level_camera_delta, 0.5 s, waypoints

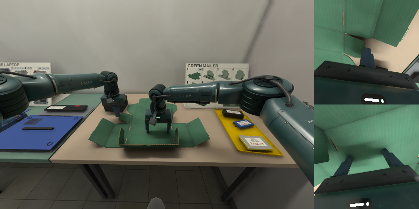R 4 392 375, 0 100 1, -100 0 1, 90. L -223 363 470, -1 100 0, -100 -1 0, 0. Base. Camera 406, 0 53 85, 100 0 0

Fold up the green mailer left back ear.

R499518499499500500500 L555465501500500498500 B500500500
